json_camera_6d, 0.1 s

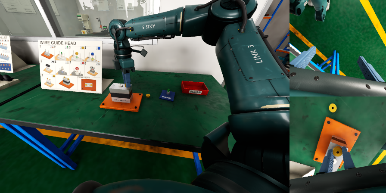R -84 -64 462, 0 80 60, 45 54 -71, 23. L -452 120 14, 0 80 60, -88 28 -38, 110. Base. Head -28 37. Camera 345, 0 -80 -60
{"right": {"position": [-0.084, -0.064, 0.462], "rotation": [0.892, -0.274, 0.361, 0.453, 0.538, -0.711], "gripper": 0.023}, "left": {"position": [-0.452, 0.120, 0.014], "rotation": [0.469, 0.532, -0.705, -0.883, 0.281, -0.375], "gripper": 0.110}, "base": [0.000, 0.000, 0.000], "head": [-0.488, 0.646]}

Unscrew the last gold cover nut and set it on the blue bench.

{"right": {"position": [-0.085, -0.064, 0.462], "rotation": [0.538, -0.509, 0.672, 0.843, 0.325, -0.429], "gripper": 0.000}, "left": {"position": [-0.453, 0.120, 0.014], "rotation": [0.469, 0.533, -0.705, -0.883, 0.281, -0.375], "gripper": 0.110}, "base": [0.000, 0.000, 0.000], "head": [-0.488, 0.646]}
